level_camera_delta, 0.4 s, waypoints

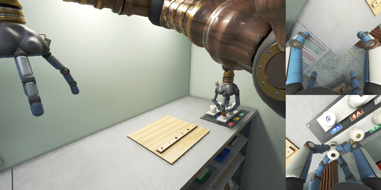R 513 404 900, 1 100 0, 78 -1 -63, 37, tips 0 -29 177, 29 0 177, 0 28 177, -28 -1 178. L -302 110 377, 0 100 0, 76 0 65, 195, tips 0 110 179, 110 0 179, 0 -110 179, -110 0 179. Base. Camera 501, -2 30 95, 100 5 0

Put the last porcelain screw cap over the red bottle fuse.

R500501500500500500485t500509496i486500494m500487494r514499494 L500500500500500500500 B500500500
